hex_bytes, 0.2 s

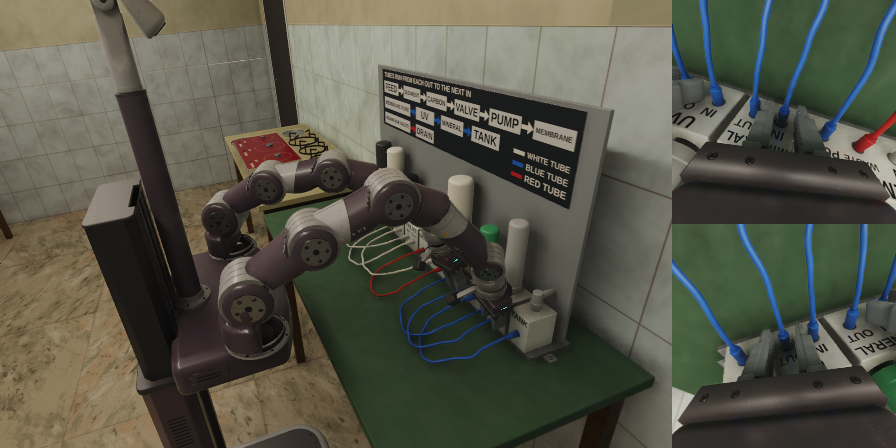R 323 701 803, 22 93 29, -33 -21 92, 30. L 274 699 934, 34 94 -8, -33 20 92, 30. Base. Camera 759, -4 46 89, 100 9 0

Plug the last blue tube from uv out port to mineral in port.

84F7E16CD800800800A3D8568176CC800800800A38800800800
